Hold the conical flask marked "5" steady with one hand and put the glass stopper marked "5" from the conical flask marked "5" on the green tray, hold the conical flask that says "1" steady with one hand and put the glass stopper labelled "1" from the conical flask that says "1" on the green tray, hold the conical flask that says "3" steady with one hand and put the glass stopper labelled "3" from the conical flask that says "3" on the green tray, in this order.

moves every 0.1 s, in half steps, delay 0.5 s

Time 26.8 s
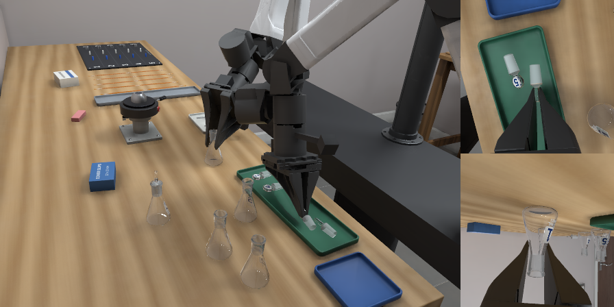C528 R494592430457547423587500451020 L536601383510595471406500467005

hold
hold
R503512506504502497524 L509528507501498496512
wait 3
R503510508505502495500 L509516505504498497500
R506502513511504492500 L507480503508500497500
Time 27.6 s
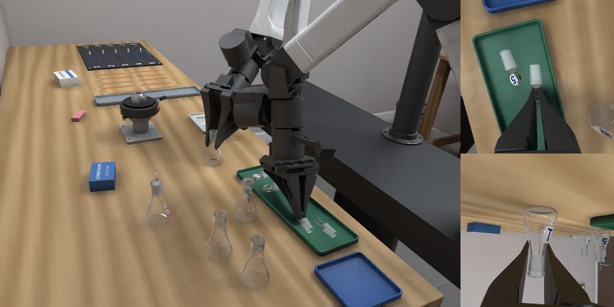C528 R494592430457547423587500451020 L535603383509595471406499467005

R509486519519506489500 L502436502516504496500
R500446512517514489500 L492398501524506499500
R485404496513522492500 L476364501531508504500
R477396479513530492500 L445348498540508510500
R476420475520534487500 L420360492544510514500
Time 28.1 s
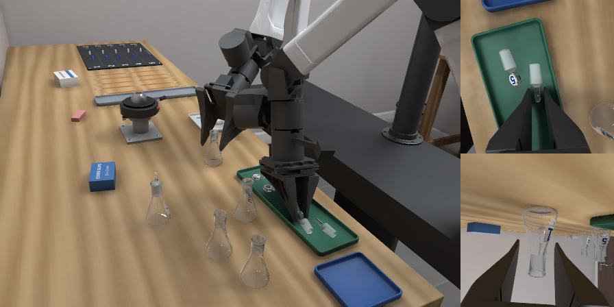C528 R494592430457547423587500451044 L535603383510595471406499467017

R483468482533536477500 L410400481548512507500
R488508488542532470500 L407444473549512501503
R487536484547522465500 L407474473551512501500
R484548476549510462500 L408498479552512498504
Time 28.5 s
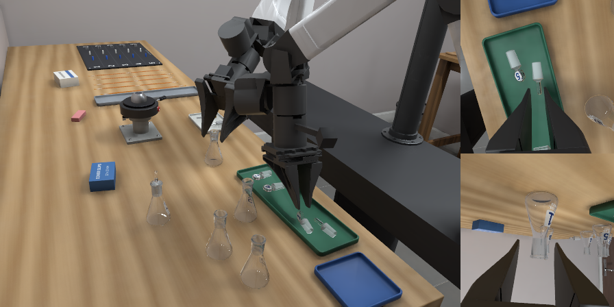C528 R493584430455551426586500448044 L534594383510597478405502468017

R481544466545494465500 L415514486555510500500
R478532459540478472500 L420512493557508504500
R479522453531466479500 L425504497560504509500
R481518450524456484500 L423496499561502513503
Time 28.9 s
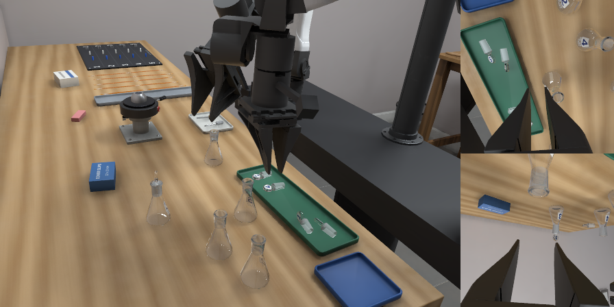C528 R488573422451560437578499438044 L517577379498600501405499469020

R484514448515450490500 L417492502561498519500
R485510442505448495500 L413494503560496524500
R486500433494446501500 L413496503560490524500
R483492428483446507500 L409496501558484524500
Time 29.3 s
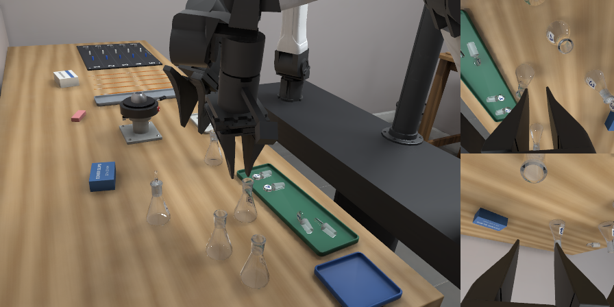C528 R483577413460574446580500440044 L504578375495597523405503470022

R481488426477448509500 L403492498554482526500
R477488429471452510500 L402494496550478527500
R476488433471458510500 L415504496546478524500
R477490439471462508500 L431518500543480516500
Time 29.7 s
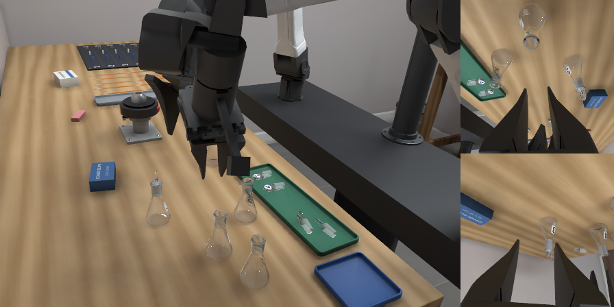C528 R480577406471577444589500454044 L495576373487590542406502467025

R480494448477470507500 L448526502536484511500
R482496458481476505500 L464536503529488506500
R485498468 L480538503522492501500
R488498475
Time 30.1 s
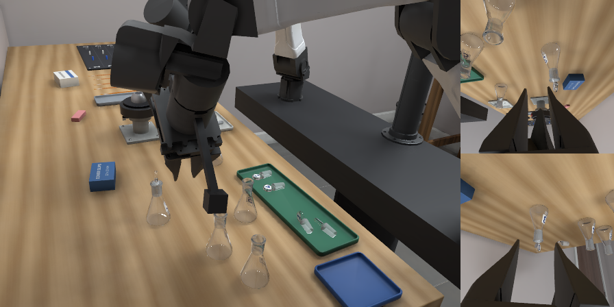C528 R478576399482572433596500473044 L484576371475577558409501459025

hold
hold
R475486494488506512500 L495488523514504510500
R462480502481516521500 L496460539517512522500
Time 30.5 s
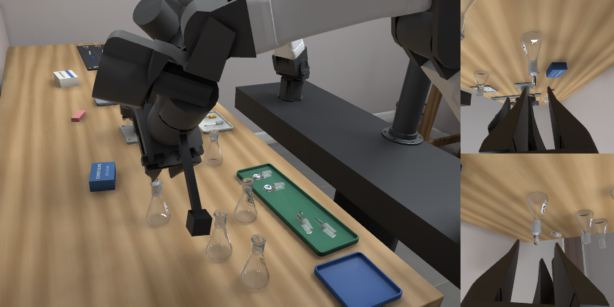C528 R476576393489566425599500485044 L477576370465566566412500453025

R471484498477516526500 L500450538522518529500
R489498496479512525500 L500442530530522536500
R500522474483502519500 L492442517536524537500
R500544447484490513500 L486462512539524533500
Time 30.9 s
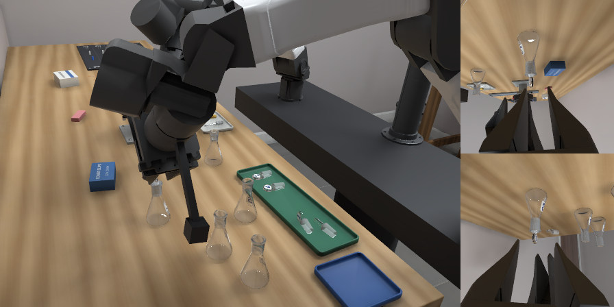C528 R476576393490564424599500487044 L476577370463564567412500452025

R499556423482488501500 L479492507538522525500
R499576413484488490500 L474522514535518519500
R502570417487490484500 L480554531529516508500
R501538423486494486500 L497574549525512494500
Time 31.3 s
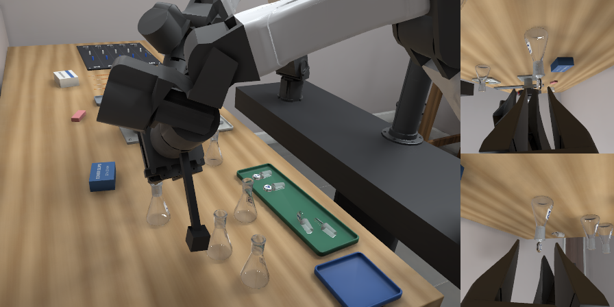C528 R475581394483560422598506483044 L477577375465555576409500458025

R500502433 L499564547519510495500
R497484440 L500546540516508496500
hold
L504526526
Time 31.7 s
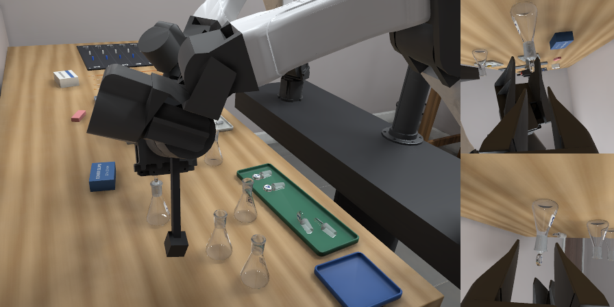C528 R474590385486557419599505487044 L475576375466540585406496465025

hold
hold
R507514481495498497495 L501520524512502498500
R511518478 L499518533514504498495
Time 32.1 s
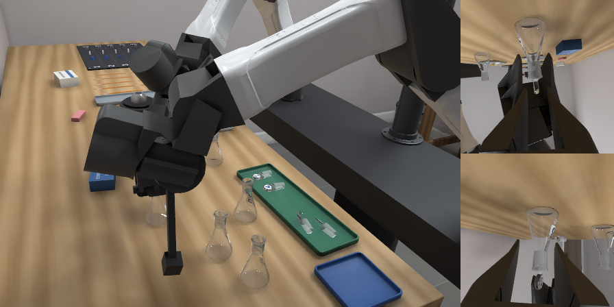C528 R473590379488553416599503487044 L474582379469536588405499468025

R513522478497496496495 L501520536516504498500
R513522480 L501516536
R511518480498496498496 L505516536
hold
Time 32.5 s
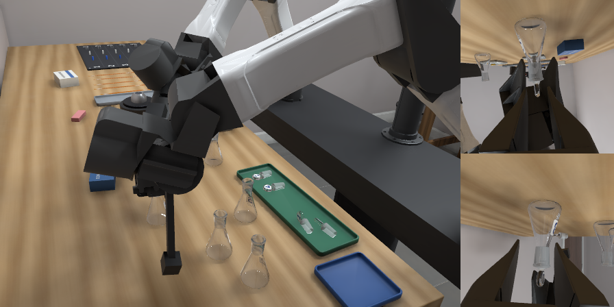C528 R473590378488553416599502487044 L474582379470536588405499468025

L508514525
R504504483496498499495 L507512521509504495495
L507510521
R502504486496500499495 L511514521507504495495
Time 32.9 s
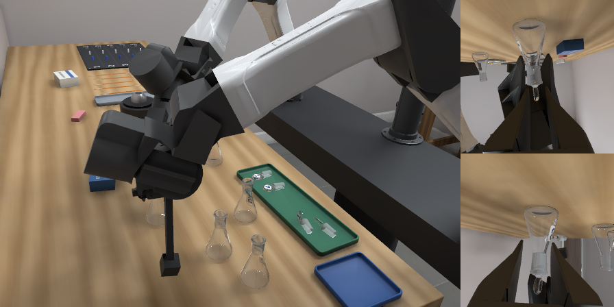C528 R474592378489553416599501488031 L473583381469534589406499467020

hold
R502506488498500498495 L508516515505504495497
hold
L508518511503502495497
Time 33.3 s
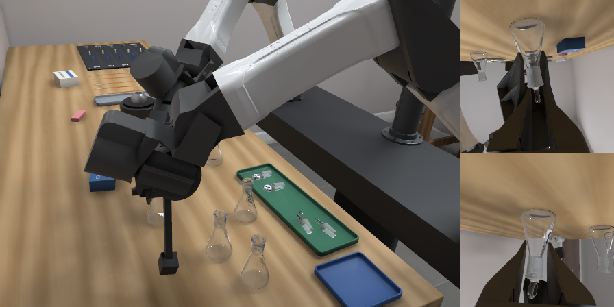C528 R475593377490553416599501489026 L473583382469532590405499468015

R504508489498498498495
R505514491499500496495 L506510511
R511540504507500493504 L491478505501494506504
R519568519514500488500 L478440503496488517500
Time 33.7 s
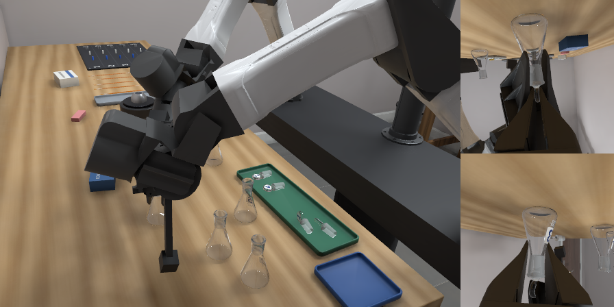C528 R475593377489552416599501488021 L473583383470531590405499468006

R525588531520502485500 L479418505497486521500
R530604540526502482500 L485402510499486522500
R531610544528504482500 L494396513501490518500
R529612548 L499392518502494512500
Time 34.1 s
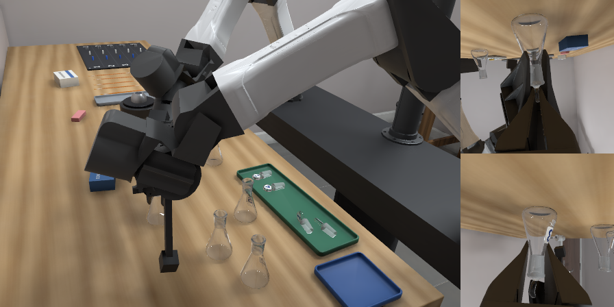C528 R475593377489552415599501488020 L473583383470531590405500468005

R523600545528506484500 L494388517502496512500
R518586538524504484500 L490408514499496508500
R518584538524504486500 L492438511499498504500
R520584538524504486500
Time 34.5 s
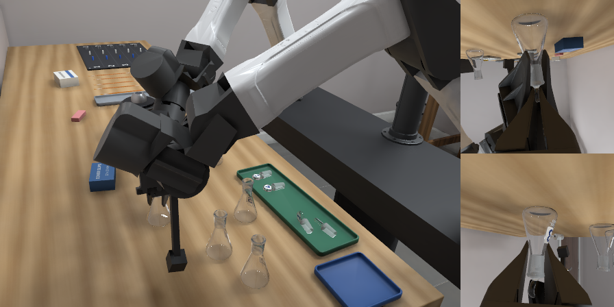C528 R475593376491551415599501490020 L473582382463532587408500461005

hold
hold
R511556521515502492500 L512480484489502496500
R503532508505502495500 L532508455480502485500
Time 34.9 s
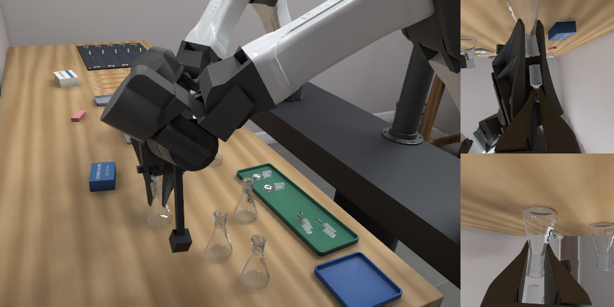C528 R475593376491551415599501489020 L473574382460532586409498458005

R503528506506502497500 L548512426469502478500
R503528506 L562514410458504476500
R503528506506502497500 L586514427451506471500
L607512458447508467500
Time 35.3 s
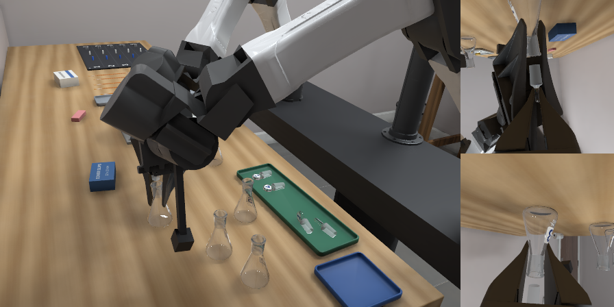C528 R475593376491551414599501490020 L473574382460533585410500457005

L626512494446508461500
L632498515444504464500
L623480528441504472500
L608474531441502482500
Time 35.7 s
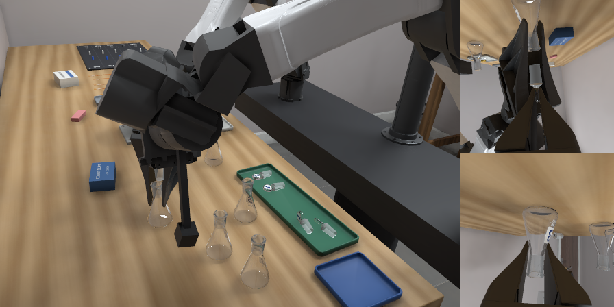C528 R475592376491551414599501490020 L477571373461546580409497458005

L598484522439498485500
L599498514441494482500
L600512508439492481500
L598518508439492483500
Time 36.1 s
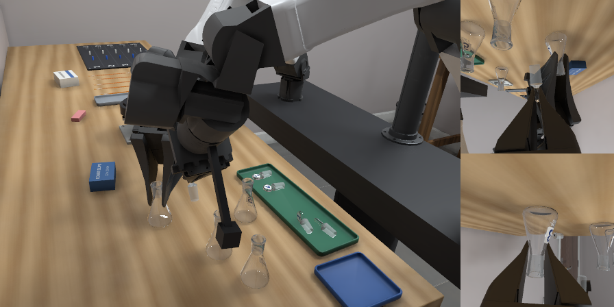C528 R475592376491551414599501490020 L493575373474568569408505461005

L596518510439492485500
L593518513441492486500
L585520514442492490500
L581526516442494492500
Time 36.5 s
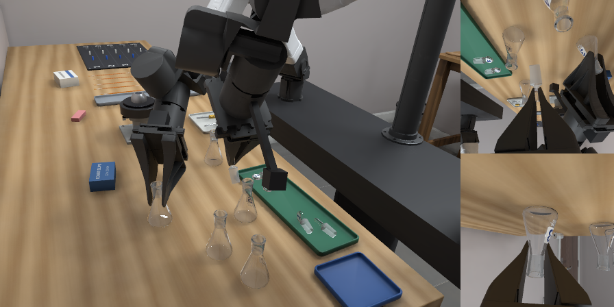C528 R475592376491551414599501490020 L505573379480582554407502463005

L578544523444496490500
L575562529444498488500
L564572535448500487500
L548580537454500489500
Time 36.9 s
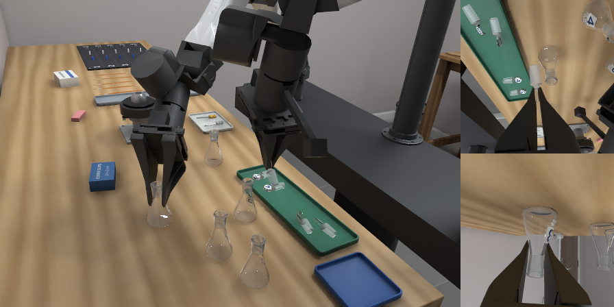C528 R475592376491551414599501490020 L520577384490594532407502463005

L523578535462498491500
L503562532473498498500
L489538522
hold
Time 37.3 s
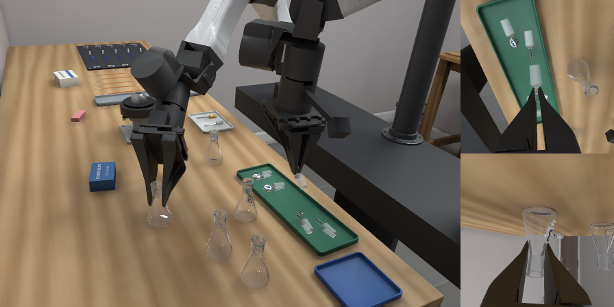C528 R475592376491551414599501490020 L532583389497600509406500466005

hold
hold
L483520507
L487538508497498505500
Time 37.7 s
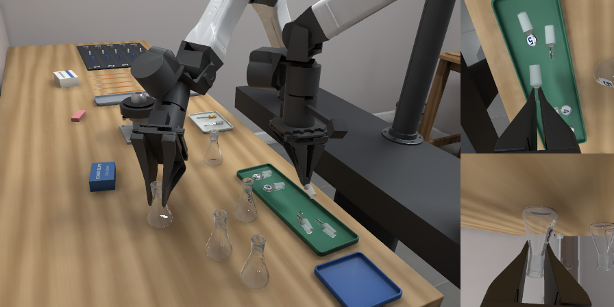C528 R475592376491551414599501490020 L538593395504600493405502469005

L493554505494498503500
L502564502494498499500
L508562499493498497500
L510552497
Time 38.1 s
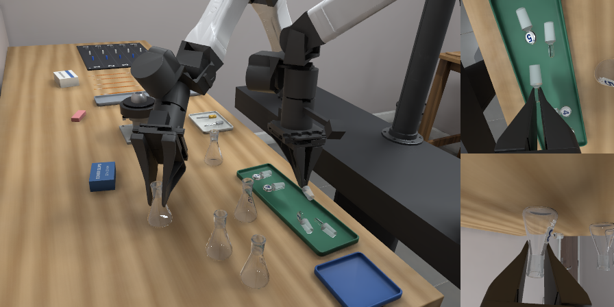C528 R475592376491551414599501490020 L537594396503600491405500468005

L508540497
L504532499
L504526499496500501500
hold
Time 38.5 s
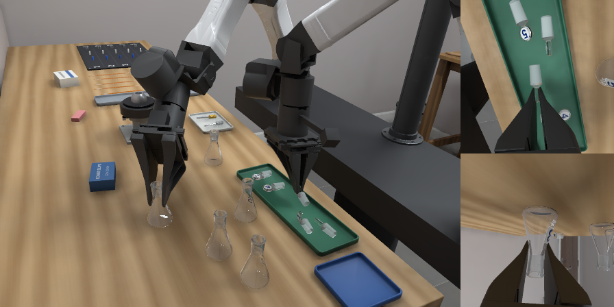C528 R475592376491551414599501490020 L536600397503600491405500467005

hold
R503530506506502497524 L504526497496500499512
hold
hold
